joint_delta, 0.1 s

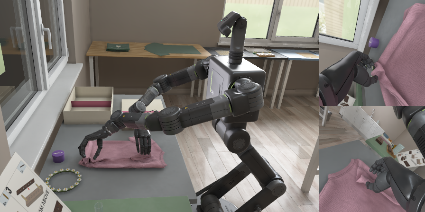R joints 60 29 -81 88 108 -45 -62, 410 34 50, -4 29 -96, -12 95 30, 34, tips 14 22 124, 21 72 125, 4 72 125, -13 72 121, -28 74 110. L joints 72 -1 -95 44 21 -63 52, 680 59 49, 21 50 -84, -97 18 -14, 34, tips 15 -23 124, 21 -71 125, 4 -71 125, -13 -72 122, -28 -74 109. Torso joints 294. Base. Camera 555 1173 812, -16 -90 -41, -99 15 5

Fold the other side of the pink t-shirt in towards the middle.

R543515466542447513598505t501497500i500502500m500502500r500502500l501502500 L512533521558518490498505t500503500i500498500m500498500r500498500l500499500 B500500500
